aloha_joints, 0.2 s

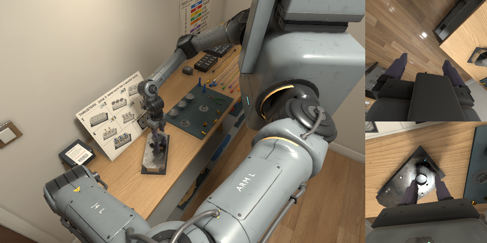R joints 54 32 -86 86 -71 -29 -12, 424 -168 80, 0 -1 -100, -49 -87 1, 44. L joints 106 54 -127 98 -65 6 132, 481 374 270, 0 0 -100, 0 -100 0, 94. Torso joints 767. Base. Camera 249 529 951, 5 -67 -74, -100 -7 0
[1.846, 0.949, -2.214, 1.706, -1.137, 0.104, 2.299, 1.00, 0.942, 0.564, -1.499, 1.507, -1.246, -0.503, -0.217, 0.47, 0.767, 0.000, 0.000, 0.000]

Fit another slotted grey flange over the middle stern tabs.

[1.846, 0.948, -2.214, 1.707, -1.137, 0.103, 2.300, 1.00, 0.915, 0.691, -1.500, 1.659, -1.240, -0.524, -0.214, 0.47, 0.767, 0.000, 0.000, 0.000]
